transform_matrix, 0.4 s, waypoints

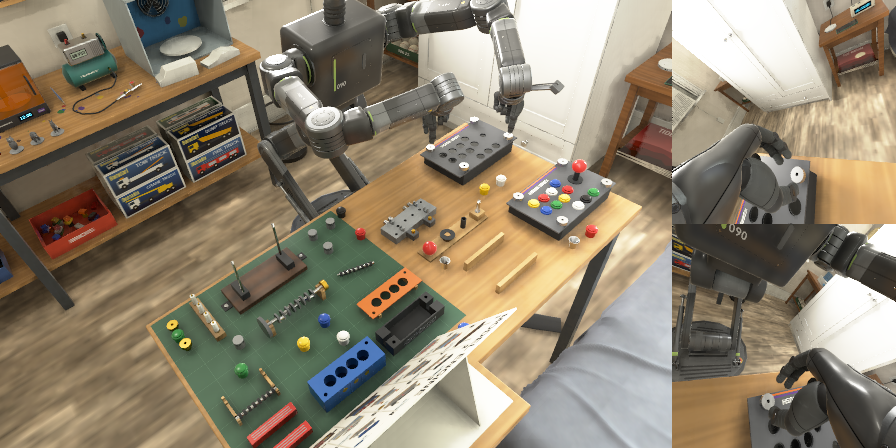R 412 24 908, 0 1 -100, -78 63 1, 33, tips 15 23 125, 24 70 126, 6 71 126, -10 40 66, -22 39 59. L 542 217 905, 1 0 -100, 58 -82 0, 33, tips 14 -23 124, 24 -71 125, 6 -70 126, -10 -40 66, -21 -39 60. Base. Camera 1192 -866 1735, -59 40 -70, 63 77 -10
right matrix: -0.628 -0.778 -0.005 0.412 -0.778 0.628 0.007 0.024 -0.002 0.008 -1.000 0.908; gripper: 0.033; thumb: 0.015 0.023 0.125; index: 0.024 0.070 0.126; middle: 0.006 0.071 0.126; ring: -0.010 0.040 0.066; little: -0.022 0.039 0.059
left matrix: 0.818 0.576 0.005 0.542 0.575 -0.818 0.004 0.217 0.007 -0.001 -1.000 0.905; gripper: 0.033; thumb: 0.014 -0.023 0.124; index: 0.024 -0.071 0.125; middle: 0.006 -0.070 0.126; ring: -0.010 -0.040 0.066; little: -0.021 -0.039 0.060
base: 0.000 0.000 0.000

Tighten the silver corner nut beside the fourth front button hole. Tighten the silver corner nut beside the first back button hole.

right matrix: -0.364 -0.931 -0.003 0.414 -0.931 0.364 0.000 0.023 0.001 0.003 -1.000 0.906; thumb: 0.015 0.022 0.125; ring: -0.010 0.041 0.065; little: -0.021 0.039 0.060
left matrix: 0.818 0.575 0.005 0.541 0.575 -0.818 0.004 0.216 0.007 -0.001 -1.000 0.905; gripper: 0.032; thumb: 0.015 -0.022 0.124; index: 0.024 -0.070 0.125
